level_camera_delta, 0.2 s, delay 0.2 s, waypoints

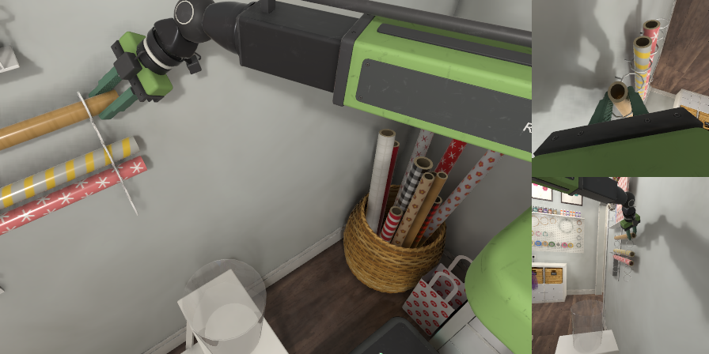R -317 402 556, -80 60 -4, 47 57 -68, 32. Camera 1719, -1 74 67, 100 2 0

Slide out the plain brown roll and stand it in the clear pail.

R559495541500500500468
